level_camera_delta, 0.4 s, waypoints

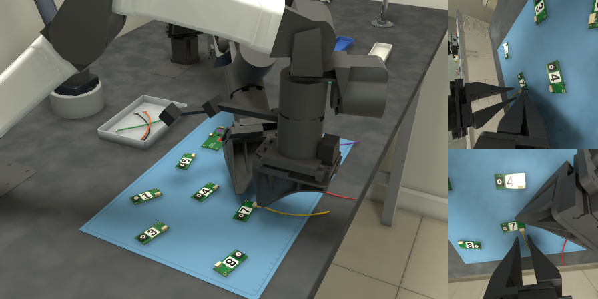R 53 442 574, 0 100 -1, 44 1 90, 18. L 16 444 598, 17 62 -76, -22 78 59, 0. Camera 468, 0 54 84, 100 1 0

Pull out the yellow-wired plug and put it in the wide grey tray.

R503502500500500499500 L502500495499500500500
